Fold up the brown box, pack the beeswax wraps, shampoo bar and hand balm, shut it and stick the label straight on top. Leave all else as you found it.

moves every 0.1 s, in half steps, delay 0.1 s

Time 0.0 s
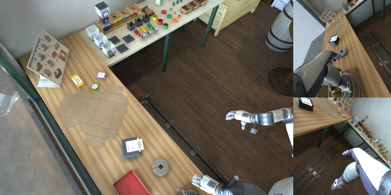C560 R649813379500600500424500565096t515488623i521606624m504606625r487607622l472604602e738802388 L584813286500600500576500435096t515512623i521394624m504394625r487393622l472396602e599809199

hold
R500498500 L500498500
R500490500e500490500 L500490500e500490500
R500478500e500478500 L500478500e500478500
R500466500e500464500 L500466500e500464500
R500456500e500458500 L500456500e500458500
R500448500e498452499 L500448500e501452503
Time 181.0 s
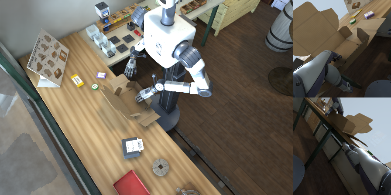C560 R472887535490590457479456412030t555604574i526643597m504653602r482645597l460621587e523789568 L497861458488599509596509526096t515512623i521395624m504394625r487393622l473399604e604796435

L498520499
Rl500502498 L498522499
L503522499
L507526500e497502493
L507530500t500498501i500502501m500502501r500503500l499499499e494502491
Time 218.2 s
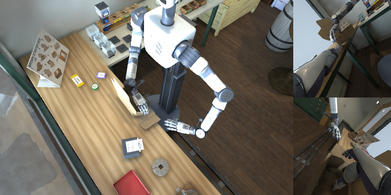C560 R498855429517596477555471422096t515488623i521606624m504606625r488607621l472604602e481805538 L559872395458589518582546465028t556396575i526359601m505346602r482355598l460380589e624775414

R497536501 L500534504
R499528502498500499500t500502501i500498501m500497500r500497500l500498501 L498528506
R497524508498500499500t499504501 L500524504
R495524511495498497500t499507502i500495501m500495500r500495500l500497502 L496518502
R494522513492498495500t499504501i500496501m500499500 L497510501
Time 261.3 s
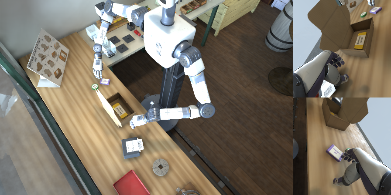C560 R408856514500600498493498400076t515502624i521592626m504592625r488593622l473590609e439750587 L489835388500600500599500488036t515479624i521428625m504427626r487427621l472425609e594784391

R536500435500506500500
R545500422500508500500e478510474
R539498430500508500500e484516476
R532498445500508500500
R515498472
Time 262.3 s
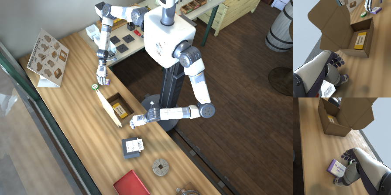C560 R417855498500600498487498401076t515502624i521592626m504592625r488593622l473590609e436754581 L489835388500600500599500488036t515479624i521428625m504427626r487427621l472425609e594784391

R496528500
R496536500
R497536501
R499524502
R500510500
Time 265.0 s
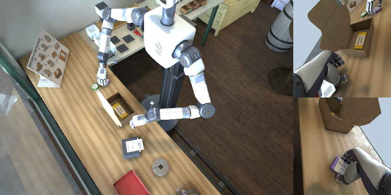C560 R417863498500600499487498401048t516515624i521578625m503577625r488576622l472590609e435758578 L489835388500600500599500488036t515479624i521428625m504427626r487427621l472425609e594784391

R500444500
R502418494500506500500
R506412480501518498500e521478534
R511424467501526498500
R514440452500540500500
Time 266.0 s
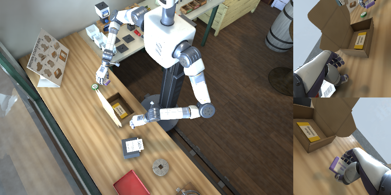C560 R421839481500600499443499418048t516515624i521578626m503577625r487576621l472590609e449771581 L489835388500600500599500488036t515479624i521428625m504427626r487427621l472425609e594784391

R552486391500534500500
R560494389500518500500
R567500391
R567500393
R568500396
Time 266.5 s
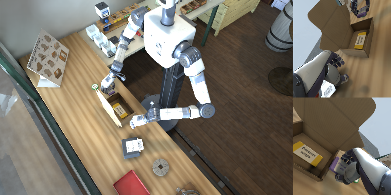C560 R434836455499600499423498436048t515515624i521578626m504577626r487576622l472590609e463797554 L489835388500600500599500488036t515479624i521428625m504427626r487427621l472425609e594784391

R567500398e528530395
R567502398e527520397
R565504397e517510397
R557530410e520506416
R542562434e523504441
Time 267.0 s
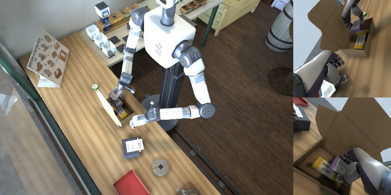C560 R451837429499600499423498436048t515515624i521578626m504577626r487576622l472590609e471804528 L489835388500600500599500488036t515479624i521428625m504427626r487427621l472425609e594784391

R525588464e524504470
R511592486e515502491
R500578500
R498556503
R499528502
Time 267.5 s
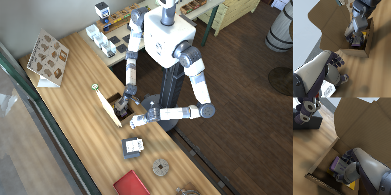C560 R457855420499600499424499436048t515515624i521578626m504577626r487576622l472590609e475804520 L489835388500600500599500488036t515479624i521428625m504427626r487427621l472425609e594784391

hold
hold
hold
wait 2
Rt500507499i500497499m500497499r500499500
Rt500501500i500499500m500499500r500499500
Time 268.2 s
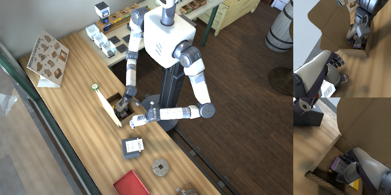C560 R457859420499600499424498435048t515515624i521578626m504577626r487576622l472590609e475804520 L489835388500600500599500488036t515479624i521428625m504427626r487427621l472425609e594784391

Rt500498500i500502500m500502500r500502500l500502499
R500500500t500496500i500504500m500504500r500504500l500504499
Rt500493500i500508500m500509500r500510500l500507497
Rl500504498
Rt500497500i500504500l500499500
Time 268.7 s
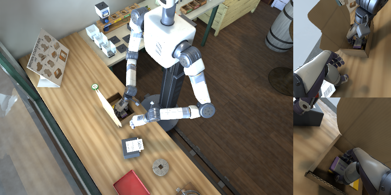C560 R457859420499600499424498435056t515511625i521582625m504581626r487581622l473593608e475804520 L489835388500600500599500488036t515479624i521428625m504427626r487427621l472425609e594784391

Rl500495502
Rl500494502
hold
R500486500
R500450500
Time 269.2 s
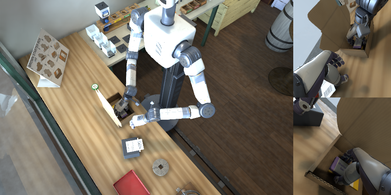C560 R457859420499600499424498435064t515507624i521586625m504586626r487586622l473589609e475804520 L489835388500600500599500488036t515479624i521428625m504427626r487427621l472425609e594784391

R497414505
R489396517e479496511
R475410539e471496527
R455446568e465492559
R441484593e466488587
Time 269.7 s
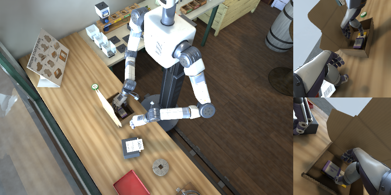C560 R455840423499600498424498436064t515508624i521586625m504586626r487586622l473588609e472804523 L489835388500600500599500488036t515479624i521428625m504427626r487427621l472425609e594784391

R435498603e464480602
R434500605e464474605
R435500603e465466604
R432502604e465458604
R432502604e466448602
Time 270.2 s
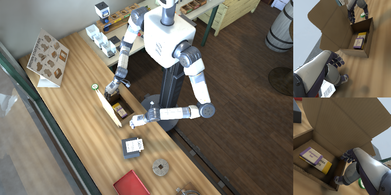C560 R439838448499600498424498435064t515508624i521586625m504586626r487586622l473588609e463799547 L489835388500600500599500488036t515479624i521428625m504427626r487427621l472425609e594784391

R428504599t500491500i500509500m500509500r500509500l500507498e467444593
R422510590e466440580
R410516583l500506498
R402520568l500502499
R397526558
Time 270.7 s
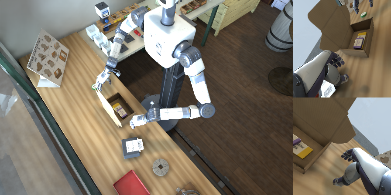C560 R420840471499600499424498435080t515499625i521595626m504595626r487595622l473595607e454785570 L489835388500600500599500488036t515479624i521428625m504427626r487427621l472425609e594784391

R396532553500498500500
R408544544
R442564528l499503499
R478570512
R498546503502500501500
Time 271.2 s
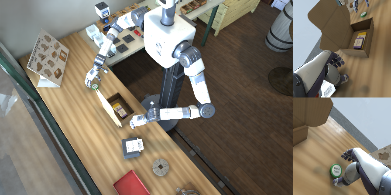C560 R397850483499600498424499435082t515498624i521595626m504595626r487595622l473594607e448778573 L489835388500600500599500488036t515479624i521428625m504427626r487427621l472425609e594784391

hold
hold
hold
R498516499
R498530499
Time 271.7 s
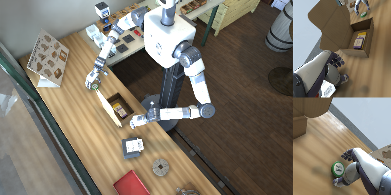C560 R397855483499600499424499435082t515498624i521595626m504595626r487595622l472596606e449780571 L489835388500600500599500488036t515479624i521428625m504427626r487427621l472425609e594784391

R498538499
R498534499
R500522500
hold
R500500500
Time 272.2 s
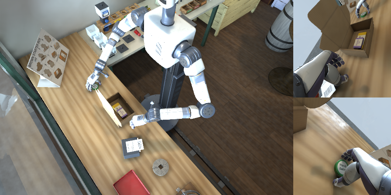C560 R397863483499600499424499435082t515498624i521595626m504595626r487595622l472596606e450783568 L489835388500600500599500488036t515479624i521428625m504427626r487427621l472425609e594784391

Rt500505500i500496500m500495500r500495500l500496502
hold
Ri500496500r500495500
Rt500504500i500496500m500495500r500495500l500496501
Rt500504500i500496500m500495500r500495500l500496501
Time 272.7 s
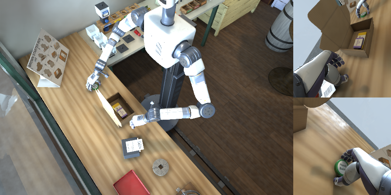C560 R397863483499600499424499435073t515503624i521591626m504591626r487590622l472593608e451783568 L489835388500600500599500488036t515479624i521428625m504427626r487427621l472425609e594784391

Rt500504500i500496500m500495500r500495500l500493501
Rt500504500i500495500m500495500r500495500l500493500
Rt500504500i500495500m500495500r500495500l500494500
Rt500504500i500495500m500495500r500495500l500495500
Rt500504500i500495500m500495500r500495500l500494500
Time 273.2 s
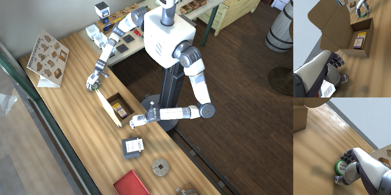C560 R397863483499600499424499435059t515509624i521584625m504583626r487582622l472583609e451783568 L489835388500600500599500488036t515479624i521428625m504427626r487427621l472425609e594784391

Rt500504500i500495500m500494500r500495500l500494500
Rt500499500i500495500m500499500r500495500l500495500
Rt500499500i500495500r500495500l500494500
Ri500495500r500495500l500494500
Rt500503500i500499500m500498499r500497500l500499500
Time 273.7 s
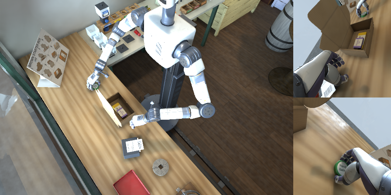C560 R397863483499600499424499435054t515509624i521577626m504580626r487575622l472574609e451783568 L489835388500600500599500488036t515479624i521428625m504427626r487427621l472425609e594784391

Rt500508499i500498499m500497499l500502500
Rt500513499i500497499m500496499
Rt500513499i500495499
Rt500513499i500493499m500495499r500499500l500499500
Rm500494499r500498500
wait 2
R500460500
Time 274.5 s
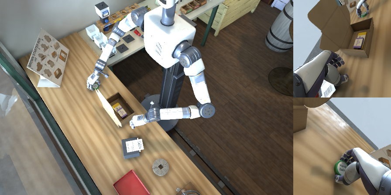C560 R397863483499600499424499435051t515512624i521576625m504579625r487572622l472573609e451783568 L489835388500600500599500488036t515479624i521428625m504427626r487427621l472425609e594784391

R504422498
R520396491
R546404484e492470528
R573424470e507490516
R594450460500502500500e520516498
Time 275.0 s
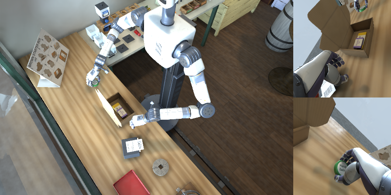C560 R401846482499600499424498435051t515511624i521576625m504579625r487572622l472573609e449777574 L489835388500600500599500488036t515479624i521428625m504427626r487427621l472425609e594784391

R605468446
R599476437
R590484422
R580490411
R569494402
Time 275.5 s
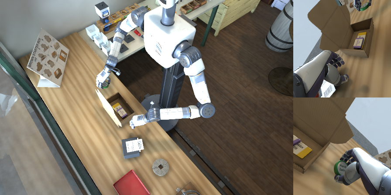C560 R425837468499600499424498436051t515511624i521576625m504579625r487572622l472573609e456787567 L489835388500600500599500488036t515479624i521428625m504427626r487427621l472425609e594784391

R565500397
R564502394e527546394
R561510399e526536398
R550538418
R537572438
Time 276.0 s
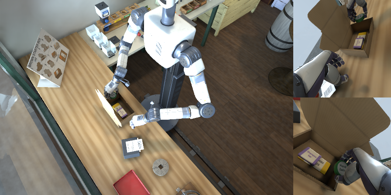C560 R441837443499600499424498436051t515511624i521576625m504579625r487572622l472573609e463800543 L489835388500600500599500488036t515479624i521428625m504427626r487427621l472425609e594784391

R520592468
R507592488
R499572502
R498548503t501513499r500498499
R499522502
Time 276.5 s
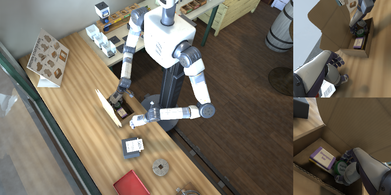C560 R446856435499600499424499435051t515511624i521576625m504579625r487572622l472573609e470803535 L489835388500600500599500488036t515479624i521428625m504427626r487427621l472425609e594784391

hold
hold
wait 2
Rt500507500i500497500m500498500r500499500
Rt500501500i500500501m500499500r500500501
Rt500498500i500502500m500502500r500502500l500502500
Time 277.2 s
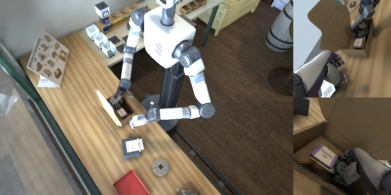C560 R446859435499600499424498435051t516511624i521576625m504578625r487571621l472573609e471803535 L489835388500600500599500488036t515479624i521428625m504427626r487427621l472425609e594784391

Rt500496500i500504500m500504500r500504500l500505500
Rt500491500i500512500m500511500r500516500l500514500
Rt499493500i500511500m500509500r500516500l500516499
Rt499497500l500512499
Rt499501500
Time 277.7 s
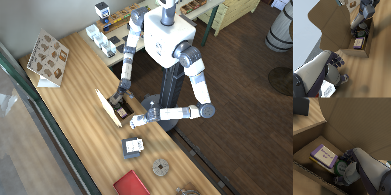C560 R446859435499600499424498435069t516503625i521587626m504588626r487584622l472586609e471803535 L489835388500600500599500488036t515479624i521428625m504427626r487427621l472425609e594784391

Rr500502500
hold
R500480500e490498501
R500444500e485496502
R497414505500498500500e479492508
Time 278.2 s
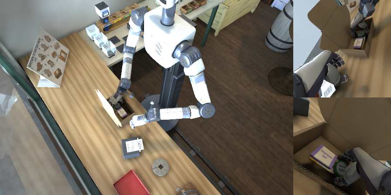C560 R446856435499600499424498435070t515504625i521589625m504589625r487590622l472591608e470803535 L489835388500600500599500488036t515479624i521428625m504427626r487427621l472425609e594784391

R491398514500494500500e470488514
R481414530501484498500
R470448552501472498500
R459478569501462498500
R455490575501458498500
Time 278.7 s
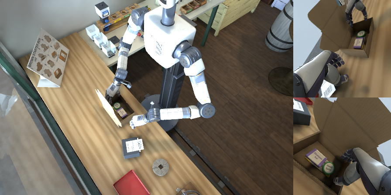C560 R442838442499600499433499426070t515504625i521589625m504589625r487590622l472591608e461799542 L489835388500600500599500488036t515479624i521428625m504427626r487427621l472425609e594784391

R457494572501460498500
R457494572500460500500
R457494572500460500500
R456494574501460498500
R457494572501460498500
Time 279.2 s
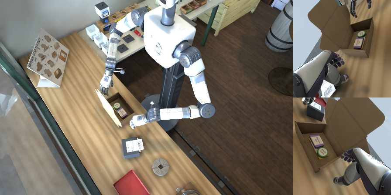C560 R431836460499600500463499407070t515504625i521589625m504589625r487590622l472591608e445782564 L489835388500600500599500488036t515479624i521428625m504427626r487427621l472425609e594784391

R456494569501462498500
R469496554501472498500
R483498527500486500500
hold
hold
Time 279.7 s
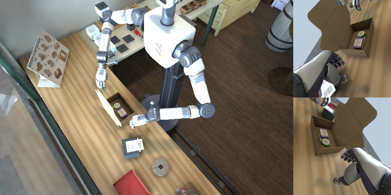C560 R423835473500600500486500401070t515504625i521589625m504589625r487590622l472591608e436763575 L489835388500600500599500488036t515479624i521428625m504427626r487427621l472425609e594784391

hold
hold
hold
R500498500 L500498500
Re494500501 Le498510499
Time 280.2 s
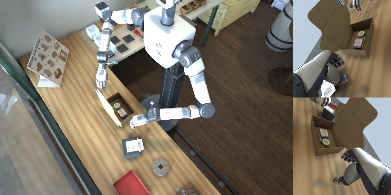C560 R423835473500600500486500401070t515504625i521589625m504589625r487590622l472591608e436763575 L489835388500600500599500488036t515479624i521428625m504427626r487427621l472425609e594784391

Re491506504 Le500518496
Re492514505 Le500524493
Re494516506 Le500524488
Re494518506 Le499524490
R500500500e495516504 L500500500e498522492
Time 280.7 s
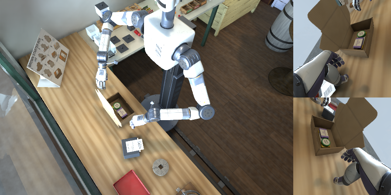C560 R423835473500600500486500401070t515504625i521589625m504589625r487590622l472591608e435765576 L489835388500600500599500488036t515479624i521428625m504427626r487427621l472425609e594788390

Re496510502 Le499514494
hold
hold
hold
hold
R489502495489486495500t500508500i500492500m500492500r500492500l500490501 L494500529500504496500
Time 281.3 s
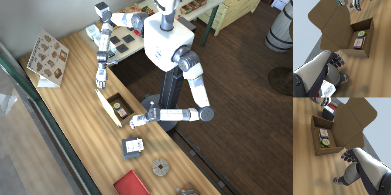C560 R423835473500600500486500401070t515504625i521589625m504589625r487590622l472591608e434768576 L489835388500600500599500488036t515479624i521428625m504427626r487427621l472425609e594791389

R474502488477472492500t500511500i500488500m500488500r500488500l500486501 L487500558500506493500
R461502487470466491500t500511500i500488500m500488500r500488500l500487500 L481498578498506492500
R458502488469466492500t500510500i500490500m500490500r500490500l500497500 L481498583498504492500
R461500487469466492500t500508500i500495500m500495500r500495500l500497500e511540483 L482498585500502493500
R460500484467462493500t500503500i500496500m500496500r500496500e520568468 L475502588500488500500
